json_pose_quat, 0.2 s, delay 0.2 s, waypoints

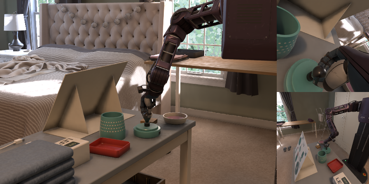R 446 -224 86, -1 0 -100, 67 -75 -1, 24, tips 14 21 104, 20 58 105, 4 56 105, -8 34 49, -18 34 44. Base. Camera -31 1165 516, 34 -91 -22, -94 -35 -1
{"arm": {"position": [0.446, -0.224, 0.086], "rotation": [0.002, -0.934, -0.357, 0.007], "gripper": 0.024, "thumb": [0.014, 0.021, 0.104], "index": [0.020, 0.058, 0.105], "middle": [0.004, 0.056, 0.105], "ring": [-0.008, 0.034, 0.049], "little": [-0.018, 0.034, 0.044]}, "base": [0.000, 0.000, 0.000]}

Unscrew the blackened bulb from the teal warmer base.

{"arm": {"position": [0.446, -0.224, 0.083], "rotation": [0.006, -0.812, -0.583, 0.002], "gripper": 0.009, "thumb": [0.016, 0.052, 0.090], "index": [0.018, 0.040, 0.099], "middle": [0.004, 0.042, 0.099], "ring": [-0.008, 0.035, 0.047]}}
